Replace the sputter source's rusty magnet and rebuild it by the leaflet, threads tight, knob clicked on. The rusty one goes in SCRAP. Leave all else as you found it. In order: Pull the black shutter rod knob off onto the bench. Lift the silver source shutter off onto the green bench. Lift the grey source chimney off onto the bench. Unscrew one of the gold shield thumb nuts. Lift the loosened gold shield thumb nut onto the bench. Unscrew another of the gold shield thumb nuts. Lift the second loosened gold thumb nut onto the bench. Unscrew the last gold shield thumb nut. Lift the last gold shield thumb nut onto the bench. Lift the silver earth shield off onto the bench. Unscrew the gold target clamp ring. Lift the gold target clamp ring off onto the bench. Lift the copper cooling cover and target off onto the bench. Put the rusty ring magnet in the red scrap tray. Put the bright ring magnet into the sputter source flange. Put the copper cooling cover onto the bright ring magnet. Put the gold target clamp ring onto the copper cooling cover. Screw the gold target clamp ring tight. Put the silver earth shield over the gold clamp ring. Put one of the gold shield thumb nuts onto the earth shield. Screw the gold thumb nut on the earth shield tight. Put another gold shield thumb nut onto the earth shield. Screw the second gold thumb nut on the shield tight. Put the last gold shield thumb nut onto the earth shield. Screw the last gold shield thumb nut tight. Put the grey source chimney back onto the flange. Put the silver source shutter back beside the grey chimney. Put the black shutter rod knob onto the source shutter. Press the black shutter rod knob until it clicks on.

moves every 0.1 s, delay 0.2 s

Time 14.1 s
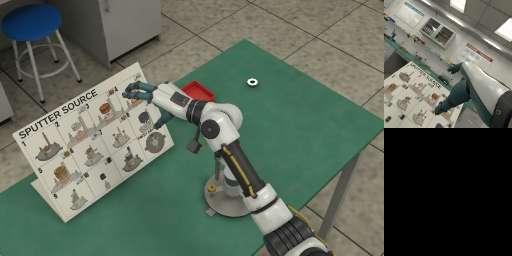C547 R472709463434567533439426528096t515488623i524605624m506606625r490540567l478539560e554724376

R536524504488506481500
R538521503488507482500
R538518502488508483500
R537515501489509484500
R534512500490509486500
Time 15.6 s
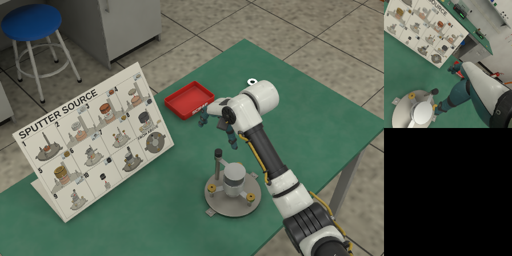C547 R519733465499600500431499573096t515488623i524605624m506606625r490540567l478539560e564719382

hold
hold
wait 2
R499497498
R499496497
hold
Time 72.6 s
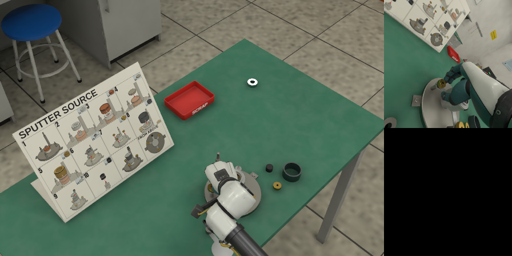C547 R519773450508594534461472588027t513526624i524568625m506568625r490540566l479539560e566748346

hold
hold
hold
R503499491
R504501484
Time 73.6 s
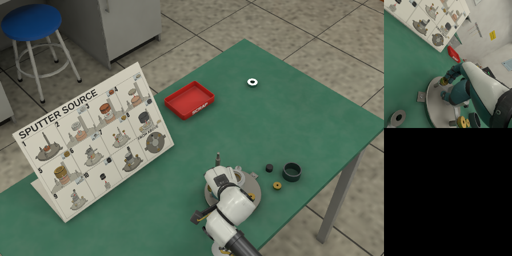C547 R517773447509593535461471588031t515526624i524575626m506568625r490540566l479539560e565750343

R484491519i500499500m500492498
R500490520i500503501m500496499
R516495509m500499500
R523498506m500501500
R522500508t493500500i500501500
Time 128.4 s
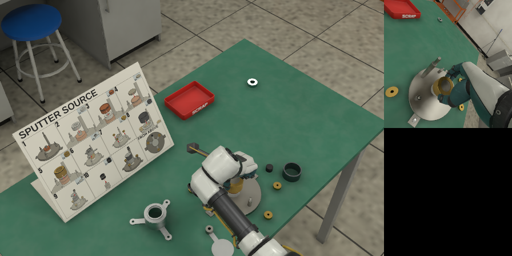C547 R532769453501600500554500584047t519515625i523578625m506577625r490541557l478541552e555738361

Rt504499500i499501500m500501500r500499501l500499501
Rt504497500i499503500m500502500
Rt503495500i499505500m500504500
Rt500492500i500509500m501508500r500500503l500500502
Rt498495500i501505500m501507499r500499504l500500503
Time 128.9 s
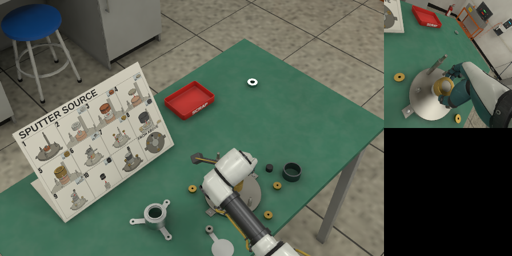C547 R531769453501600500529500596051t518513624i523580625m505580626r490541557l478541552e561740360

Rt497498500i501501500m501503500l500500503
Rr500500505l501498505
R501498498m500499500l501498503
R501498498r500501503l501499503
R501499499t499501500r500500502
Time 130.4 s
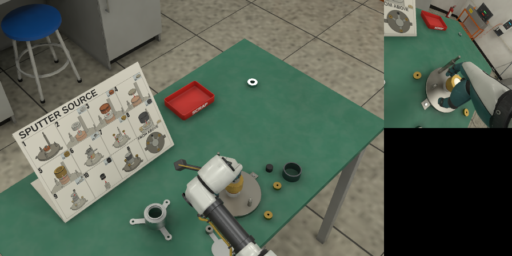C547 R519769447500600500529500596067t515508624i523586625m508594625r490540566l479539559e553741356

R528499477m497493499
R534500488m497498500
R534500497m498501501
R530499510m500504501
R523499521i500505500m501505500
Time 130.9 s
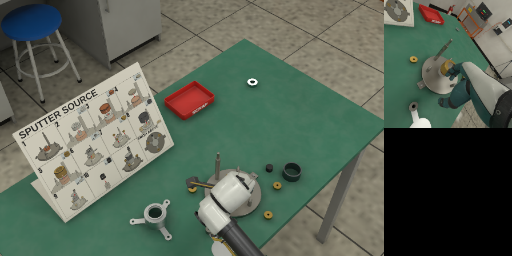C547 R530769435500600500529500596058t515508624i524583625m506581625r490540566l479539559e562747347

R511499529i501507500m501504500
R497499532i502509500
R484498526i502508500
R473498517i503504500
R469498509i502500500
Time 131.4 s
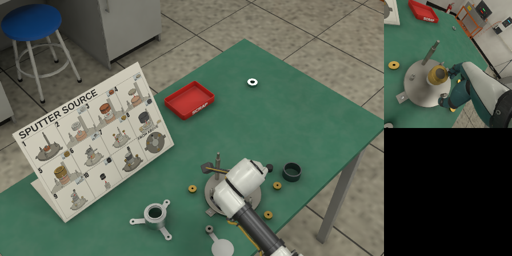C547 R537769447500600500530500596063t515508624i523588625m506586625r490540566l479539559e569744355

R470497503i501497500
R471497491i500496500
R476498480i499496500m501493500
R486499469m500490499
R499499465m498487499
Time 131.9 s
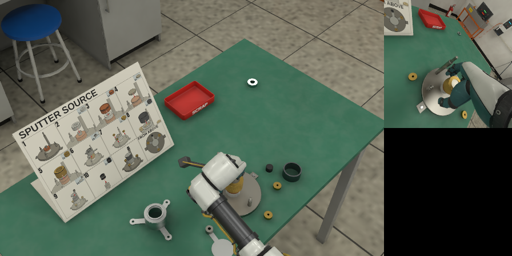C547 R522769449500600500529500596068t515508624i525588625m507594626r490540566l479539559e554740358

R515499468m497487499
R528499476m497492499
R534501487m497498500
R534502497m497501500
R530501510m498503501
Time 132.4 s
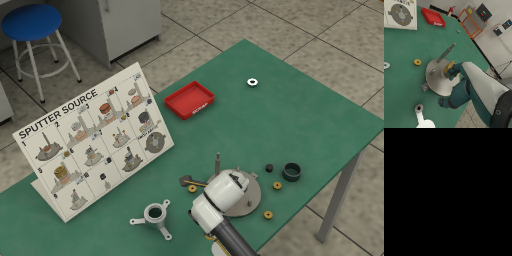C547 R526768435500600501528499596059t515508624i524586625m507579624r490540566l479539559e558747348

R524500521i500505500m500505501
R511500529i500508500m501505501
R497499532i501510500
R483498526i502507500m501502500
R474498517i503504500
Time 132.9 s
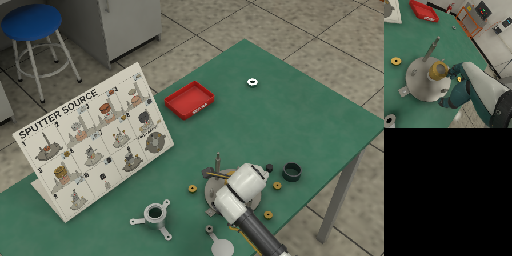C547 R538769444501600500529500596061t515508624i522584625m505585625r490540566l479539559e570745353

R470498508i502500500
R470497502i501497500
R471497492i500496500m501496500
R475498480i499496500m501492500
R485499469m500489499
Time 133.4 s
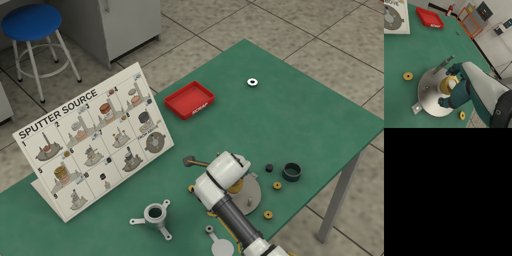C547 R526769451501600499529500596068t515508624i525590625m506592626r490540566l479539559e557740359

R499499464m498487499
R516499469m497488499
R528500477m497493499
R535502487
R535503497m497502501
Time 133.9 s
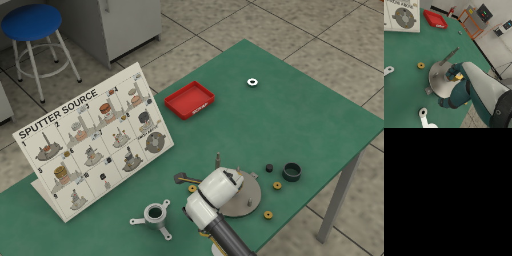C547 R522768437500600501528499596059t515508624i524586625m508579624r490540566l479539559e555745349

R530500510m498505501
R523499521i500506500m500506501
R511500530i501508500
R497499532i502510500
R483499526
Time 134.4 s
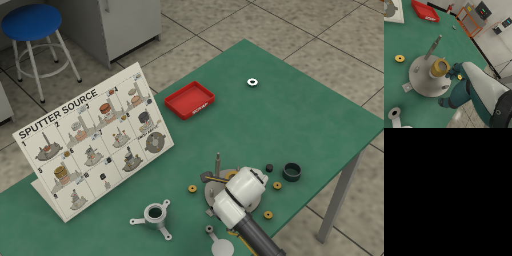C547 R538769440501600500529500596059t515508624i522581625m506584625r490540566l479539559e570747351

R474498516i502504500m500501500
R470498508i501499500
R470497503i501497500
R472498492i500496500m501495500
R476498480m501492500
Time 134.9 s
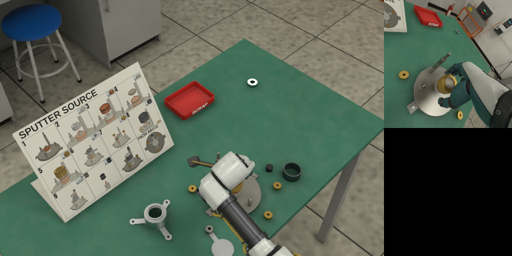C547 R528769451501600500529500596067t515508624i524590625m506591625r490540566l479539559e560741358

R487499469m500491500
R500500465i499499500m498490499
R515500469
R527501477
R536501487
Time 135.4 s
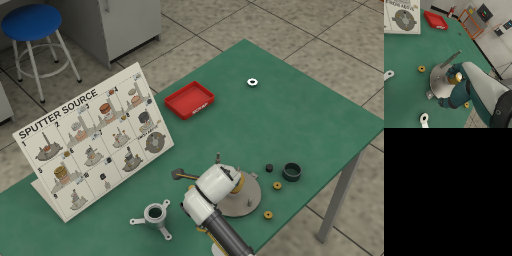C547 R519769440500600501528499596061t515508624i524586625m509583625r490540566l479539559e553744351

R536500498m497506501
R531500511m498507501
R523499522m500504501
R509499529i502507500
R497498532i502506500m501501500
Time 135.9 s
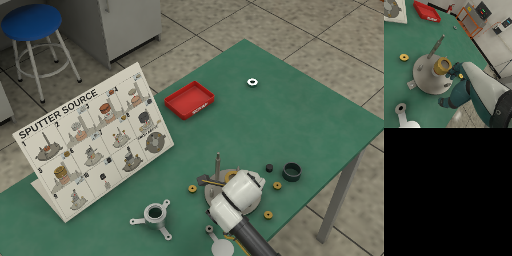C547 R536769438500600500529500596059t515508624i522581625m505584625r490540566l479539559e568747349

R485496529i502504500
R480494524
R485494513i501499501
Ri500497500
hold
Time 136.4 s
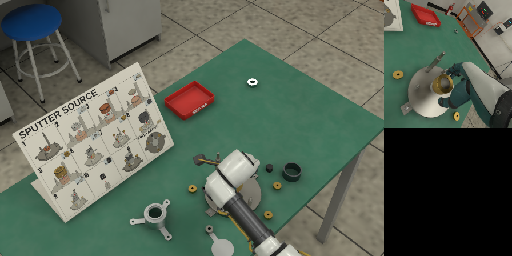C547 R532768452501600499529501596064t515508624i524589625m506586625r490540566l479539559e563741359

Rt500505500i499496500m500495500
R500498499i499495500
Ri500495500m500495500
R499497499t500504500i500495500m500495500
Rt500504500i500495500m500495500
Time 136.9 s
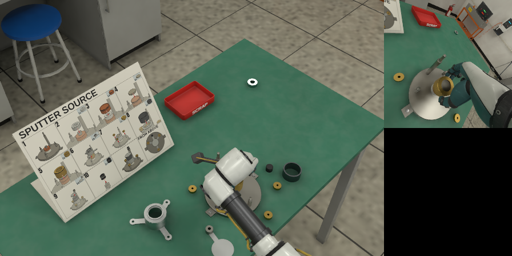C547 R532768453500600500529500596054t515512624i524582625m506581625r490540566l479539559e561740360

Rt500504500i500499500m501500500
Rt500505499i500498499m500497499
Rt501516498i499492499m500492498r500500498l500500498
Rt502526494i499486498m499486496r500500497
Rt502528494i499486498m500486496r500500497l501500497
Rt502529493i499484498m500485496r500500497
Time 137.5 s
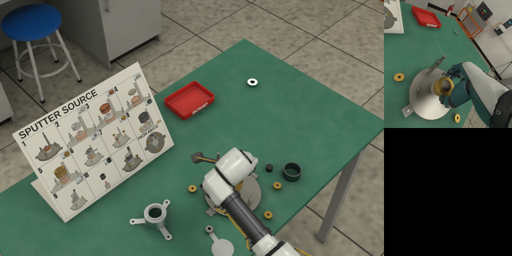C547 R531768453501600500529500596048t515515624i524579625m506578625r490540565l479539558e561740360

Rr500500497l501501498
Rr500500497l500500498
Rt503529493r500500497l500500498
hold
Rr500501498l500501498
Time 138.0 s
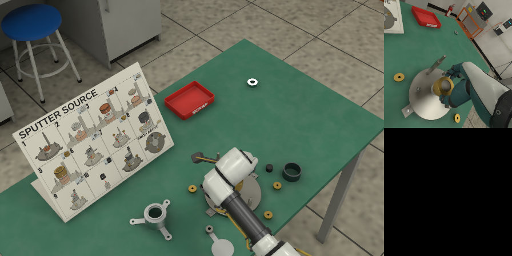C547 R531768453500600500529500596047t515516624i524578625m506577625r490540560l479540554e561740360

hold
hold
Rr499501499l500501499
hold
R499498498
R498497498r500501499l500501499
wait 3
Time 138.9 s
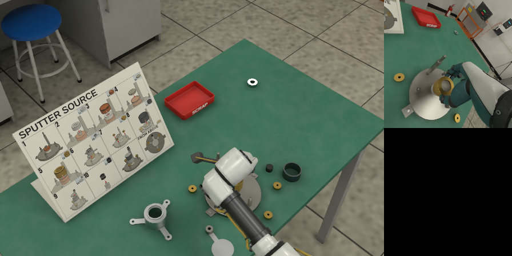C547 R531768453501600500529500596047t515516624i524578625m506577625r490542556l478542551e561740360

R499497498500494500500
R499497499500487501500
R499497498500480501500
R500497498500475500500
R500498498500471500500
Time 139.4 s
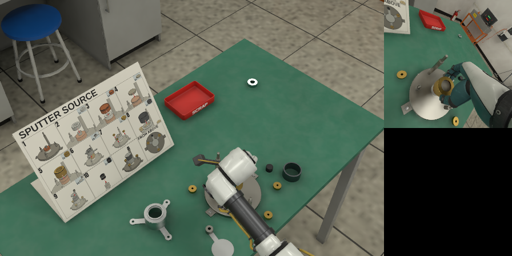C547 R531768453500600500517500598047t515516624i524578625m506577625r490542556l478542551e563740360

R499497498500472500500
R499495498500483501500
R499494498500494501500t505529493i498484497r500501500
hold
R500495499
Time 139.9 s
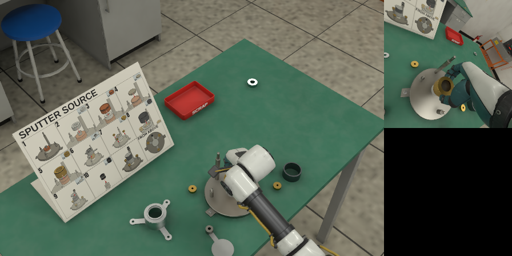C547 R531767453500600500477500597047t515516624i524578626m506577625r490542556l478542551e575740361

R500496499
hold
R499495499t503527494i498485498m500486497
R499489499t502525495i498487498m500488497
R500481498t502523495i499488498m500489497
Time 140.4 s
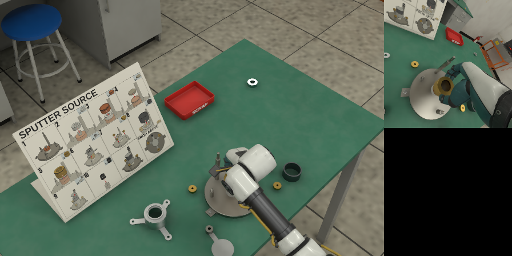C547 R531767453500600500477500597047t516516624i524578625m506577625r490543556l478542551e575740362

R500474498t502522496
R500473496t502521496i499489498m500490498
R501478487500503500500t501520497
R503488474500506500500m500491498
R505502461500508500500t501519497i499490499
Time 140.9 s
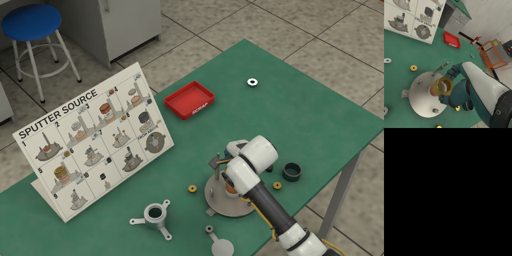C547 R531757452500600500478500597047t516515624i524579625m506577625r490543556l478542551e575738364

R506512452500510500500
R506517449500511500500
R506518450500510500500
R505524456499509499500t500519497
R504530465499508499500m500492498
